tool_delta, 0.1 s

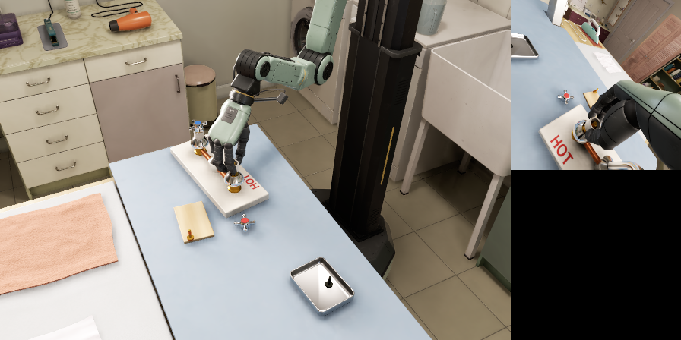R -60 841 1015, 0 100 0, -56 0 -83, 20, tips 19 33 149, 31 71 151, 8 73 150, -13 52 68. Base. Camera 957, 0 65 76, 100 0 0

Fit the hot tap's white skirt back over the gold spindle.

R500500505500500500486t502516496i498491497m500494497r500500500 B500500500
